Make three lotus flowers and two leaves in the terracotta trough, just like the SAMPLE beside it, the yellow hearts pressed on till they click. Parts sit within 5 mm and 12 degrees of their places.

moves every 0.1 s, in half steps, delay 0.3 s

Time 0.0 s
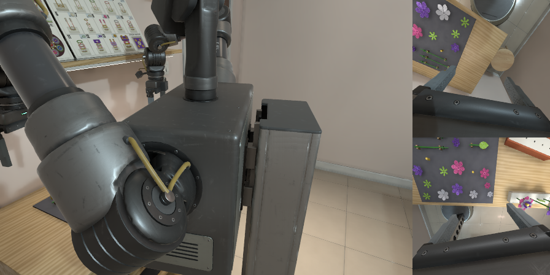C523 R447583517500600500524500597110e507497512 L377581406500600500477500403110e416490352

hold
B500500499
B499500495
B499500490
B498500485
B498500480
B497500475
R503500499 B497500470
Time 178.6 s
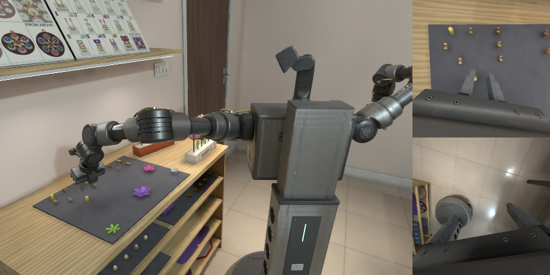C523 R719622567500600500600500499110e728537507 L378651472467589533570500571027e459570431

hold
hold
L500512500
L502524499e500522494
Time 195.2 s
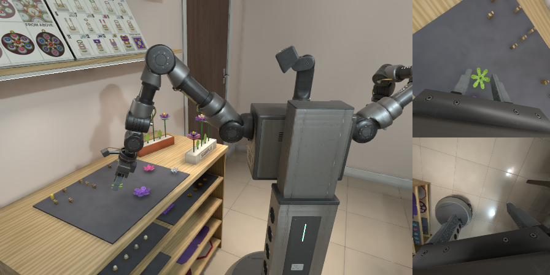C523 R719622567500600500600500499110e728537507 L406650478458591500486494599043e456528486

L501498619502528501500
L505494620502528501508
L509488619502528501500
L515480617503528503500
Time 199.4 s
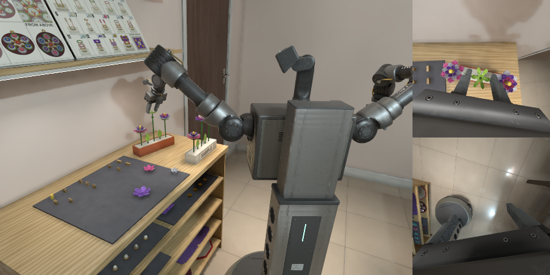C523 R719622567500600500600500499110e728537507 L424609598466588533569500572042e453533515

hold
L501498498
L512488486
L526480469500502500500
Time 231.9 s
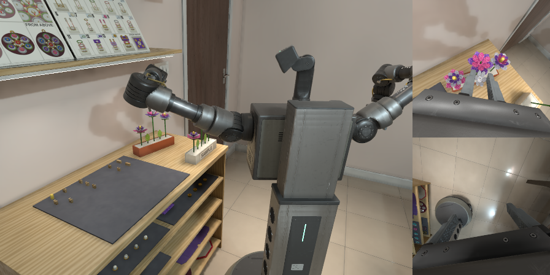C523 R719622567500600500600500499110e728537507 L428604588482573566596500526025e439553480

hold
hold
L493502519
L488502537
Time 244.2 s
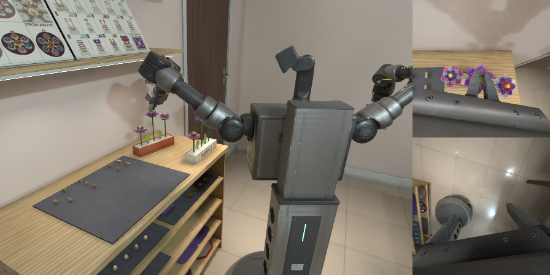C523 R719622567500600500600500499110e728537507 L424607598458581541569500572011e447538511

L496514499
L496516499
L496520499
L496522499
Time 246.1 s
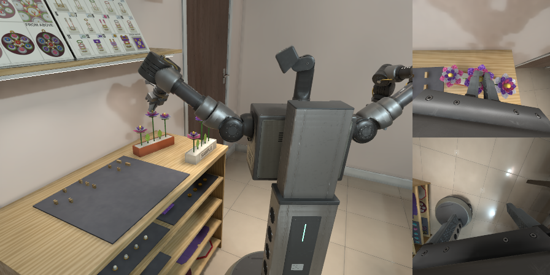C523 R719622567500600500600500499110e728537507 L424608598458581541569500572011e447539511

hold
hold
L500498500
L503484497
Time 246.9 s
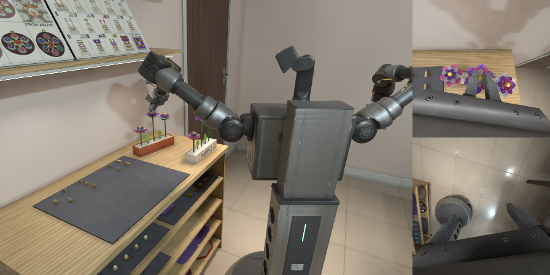C523 R719622567500600500600500499110e728537507 L425607598458581541569500572016e447538510

L545478450500500500540
L535482464500500500540
L521486479498500499540
L510492491
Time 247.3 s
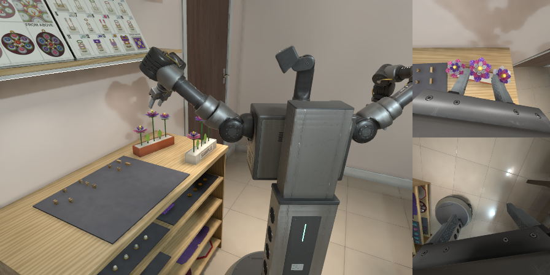C523 R719622567500600500600500499110e728537507 L431599592458581541569500572056e450534504

L503496497
hold
hold
hold
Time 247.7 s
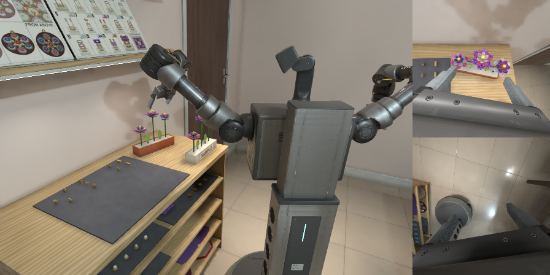C523 R719622567500600500600500499110e728537507 L437596586458581541569500572110e452531500

hold
hold
hold
hold
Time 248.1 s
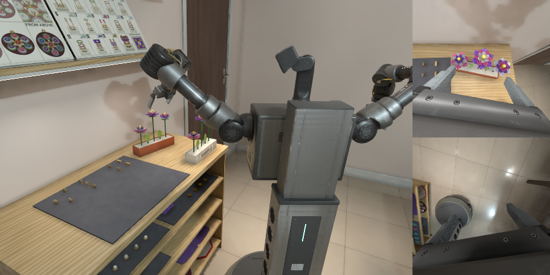C523 R719622567500600500600500499110e728537507 L437596586458581540569500572110e452531500

hold
hold
hold
hold
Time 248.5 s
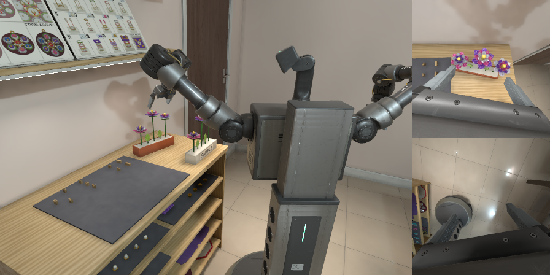C523 R719622567500600500600500499110e728537507 L437596586458581540569500572110e452531500

hold
hold
hold
hold
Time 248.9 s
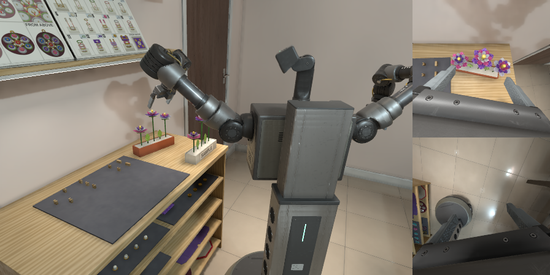C523 R719622567500600500600500499110e728537507 L437596586458581540569500572110e452531500

done
